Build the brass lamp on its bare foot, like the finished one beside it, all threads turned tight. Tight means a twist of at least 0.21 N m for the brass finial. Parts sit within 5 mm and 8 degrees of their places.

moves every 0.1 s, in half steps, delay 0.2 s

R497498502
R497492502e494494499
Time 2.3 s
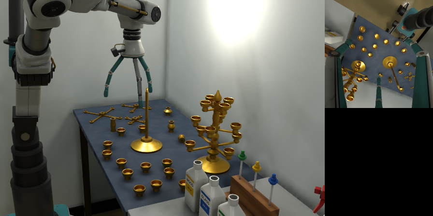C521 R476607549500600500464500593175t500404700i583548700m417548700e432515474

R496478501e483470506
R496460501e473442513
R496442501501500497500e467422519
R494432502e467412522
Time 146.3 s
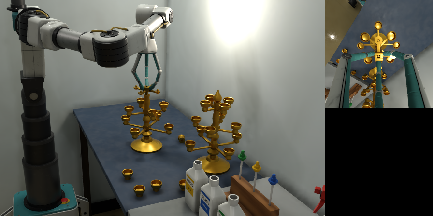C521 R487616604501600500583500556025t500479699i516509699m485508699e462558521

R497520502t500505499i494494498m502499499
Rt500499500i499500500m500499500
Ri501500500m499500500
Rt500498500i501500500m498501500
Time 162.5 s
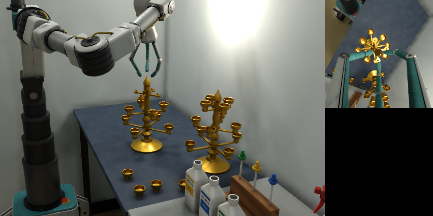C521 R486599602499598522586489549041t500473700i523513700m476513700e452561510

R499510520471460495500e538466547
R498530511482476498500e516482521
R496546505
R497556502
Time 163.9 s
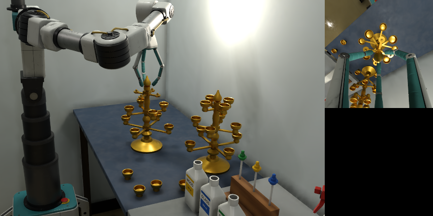C521 R487611604500600500567500575041t500473700i523513700m476513700e463559522

Ri498499499
Rt500506498i493496497m507496498
Rt500510497i488493496m512493496
Ri488493496
hold
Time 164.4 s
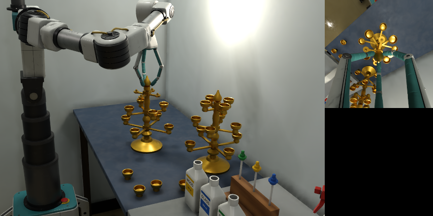C521 R487611604500600500567500575028t500479699i517510699m482510699e463560522

Rt500509497m511493496
Ri488493496m512493496
Rt500510497
hold
Ri487493496
Rm513493496
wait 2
R497496502500546500500
R497496502500592500500
R497496502500630500500
R497496502500644500500
R497496502500650500500
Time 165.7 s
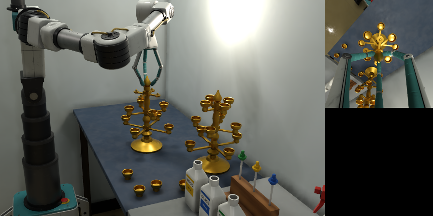C521 R487611604500600500579500561027t500480699i517509699m483511699e463560522

R497496502500652500500e496496493
R497496502500654500500m512491495
R497496502500656500500
R497496502500656500500
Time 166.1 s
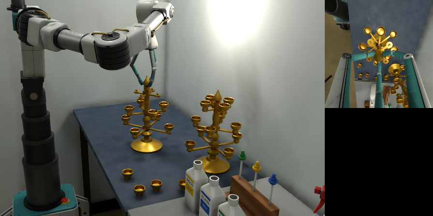C521 R487611604500600500599500486027t500480699i517509699m483511699e463560522

R497496502500654500500
R497496502502654499500
R497496502502654499500
R495496503500654500500e496496493
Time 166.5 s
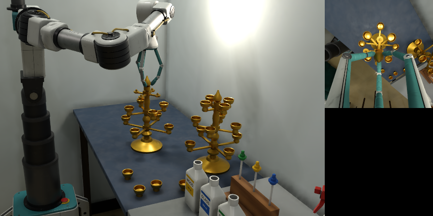C521 R487611604500600500556500417027t500480699i517509699m483511699e463560522

R495496503500654500500
R497496502500656500500i485494495m511490495
R497496502500656500500
R497496502500654500500
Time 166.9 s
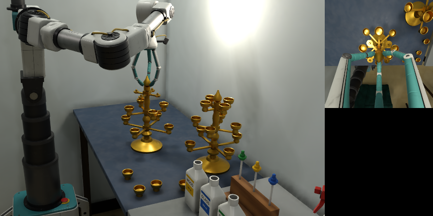C521 R487611604500600500476500403027t500480699i517509699m483511699e463560522

R496496505500654500500
R496496505500654500500e498498497
R496496505500654500500
R496496505502654499500
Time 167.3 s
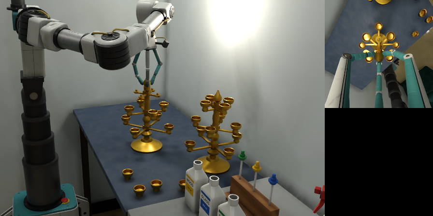C521 R487611604500600500412500453027t500480699i517510699m483511699e463560522

R498496504502656499500
R498496504502656499500
R498494504500656500500
R498496504500654500500e497496495
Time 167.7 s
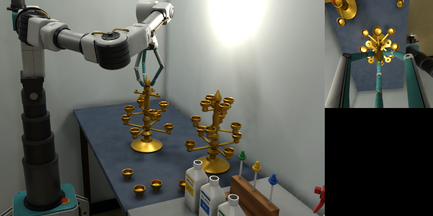C521 R487611604500600500406500534027t500480699i517509699m483511698e463560522

R498496504500648500500
R498494504502622499500
R498494504502590499500t500508498i489496497m508493497
R498494504502554499500t500503499i496499499m503498499
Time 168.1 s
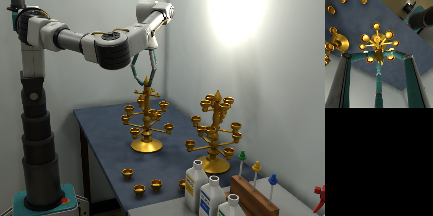C521 R487611604500600500461500592027t500480699i517509699m483510698e463560523

Rt500499500i501500500m500501500
R498496501500510500500i501501500m499501500
R498496501t500499500i501502500m498501500
Rt500499500i502502500m498501500
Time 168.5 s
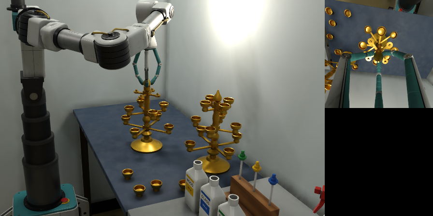C521 R487611605500600500500500600029t500478699i518509699m482510699e463560522

Rt500498500
hold
R497498502500492500500i502501500m499501500
R497498502500454500500i502502500m498501500
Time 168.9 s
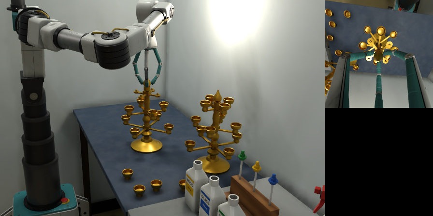C521 R487611605500600500501500600035t500475699i520511699m480512699e463560522

R497498502500408500500
R496498501499374498500t500499500
R496498501499356498500
R496498501499350498500e495496492
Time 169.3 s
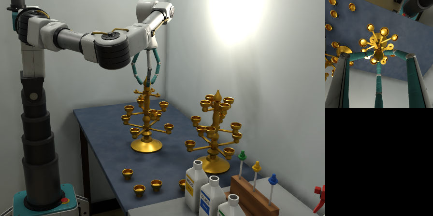C521 R487611605500600500473500596038t500475699i522513699m478513699e463560522

R498498501500346500500
R498498501500346500500
R498496501500346500500
R497496502499346498500
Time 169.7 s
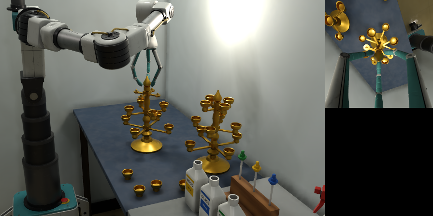C521 R487611605500600500412500547039t500474699i522513699m478513699e463560522

R497496502499346498500
R497498502499346498500
R497498502500346500500e496496493
R496498501500346500500
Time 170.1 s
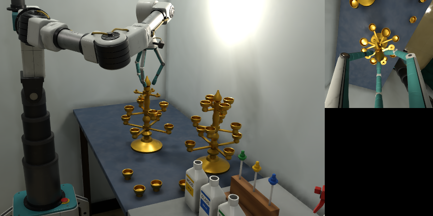C521 R487611605500600500406500466039t500474699i522513699m478513699e463560522

R497498499500346500500
R498496501499346498500
R498498501499344498500
R497498502499344498500
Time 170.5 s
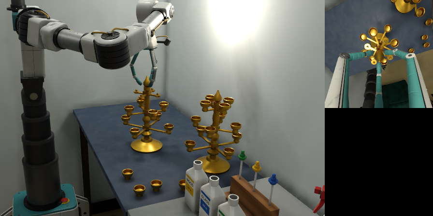C521 R487611605500600500462500407039t500474699i522513699m478513699e463560522

R497498502500346500500
R497498502500346500500e495498492
R497498502500346500500
R497498502500346500500
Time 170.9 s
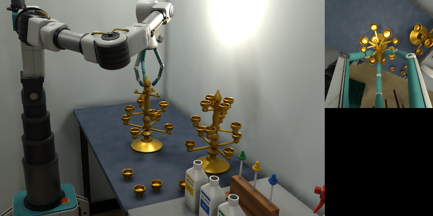C521 R487611605500600500544500410039t500474699i522513699m478513699e463560522

R497496502500346500500
R498496501499346498500
R498496501499346498500
R497498499499346498500
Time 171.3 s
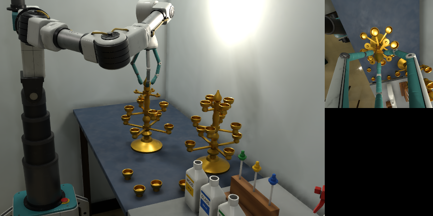C521 R487611605500600500596500472039t500474699i522513699m478513699e463560522

R496498501498350501500e497496495
R496500501498378501500
R497500502500410500500
R497500502500448500500
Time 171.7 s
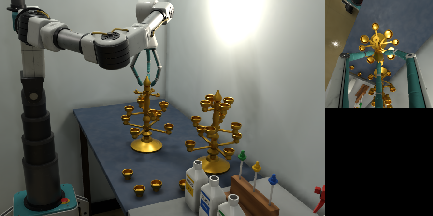C521 R487611604500600500586500551039t500474699i522513699m478513699e463560522

hold
hold
hold
hold
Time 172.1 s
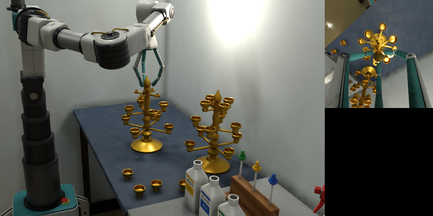C521 R487611605500600500567500574039t500474699i522513699m478513699e463560522

R498496501
Rt500502500i498499500m501499500
Rt500504500i496498500m503498500
Rt500504500i496498500
Rt500504500i496498500m503498500
R497498502t500501500i498499500m501500500
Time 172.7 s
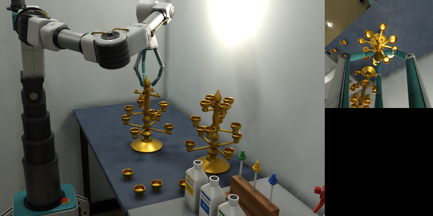C521 R487611605500600500567500575033t500477699i520511699m480512699e463560522

Rt500505499i494496498m506497499
Rt500509497i489493496m511494497
Rt500511497i488493496m512493496
R497498502500506500500t500510497
R497496502500546500500m511493496
R497496502500590500500
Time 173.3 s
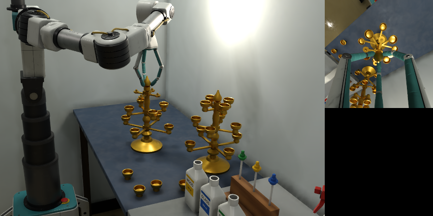C521 R487611605500600500567500574027t500479699i516510699m483510699e463560522

R497496502500626500500
R497498502500644500500
R497498502500650500500
R497496502500654500500e496496493
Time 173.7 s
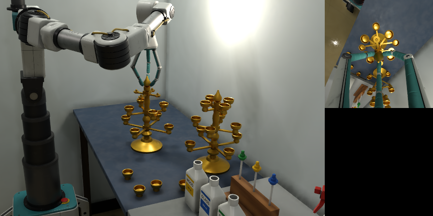C521 R487611604500600500593500537027t500480699i516510699m483511699e463560522

R497496502500654500500
R497496502500654500500
R497496502500654500500i489493496m511491496
R497496502500654500500
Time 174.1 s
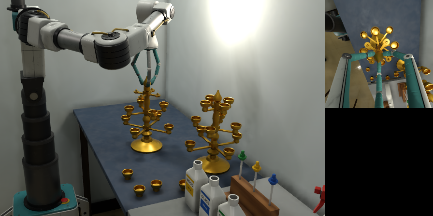C521 R487611604500600500590500456027t500480699i516510699m483511699e463560522

R495496503500654500500
R495496503500656500500
R495496503500656500500e496496493
R495496503500654500500
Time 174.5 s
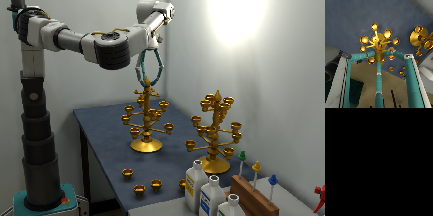C521 R487611604500600500528500404027t500480699i517510699m483511699e463560522

R495496503500654500500t500508498i488493496m510490496
R496496505500654500500
R498496504500654500500
R498496504499654498500
